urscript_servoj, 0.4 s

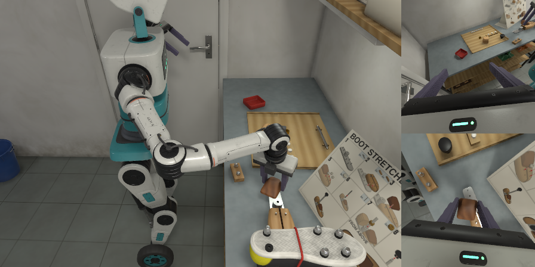R joints 58 65 -56 84 -94 81 -39, 513 -402 103, 15 21 -97, 80 -60 0, 57. L joints -40 28 108 144 -56 101 -20, 204 377 321, 74 -32 -59, -41 -91 -2, 128. Torso joints 390. Base. Camera 248 -1067 843, 2 80 -60, 100 -5 -4
servoj([1.0037, 1.1359, -0.9832, 1.4724, -1.6397, 1.4063, -0.6793]) # right
rq_move(142) # right
servoj([-0.7022, 0.4800, 1.8915, 2.5053, -0.9810, 1.7670, -0.3431]) # left
rq_move(0) # left
set_torso([0.390])
set_base([0.000, 0.000, 0.0000])

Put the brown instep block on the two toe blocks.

servoj([1.0458, 1.0733, -0.9866, 1.1970, -1.5992, 1.4900, -1.2001]) # right
rq_move(162) # right
set_base([0.000, 0.000, 0.0001])
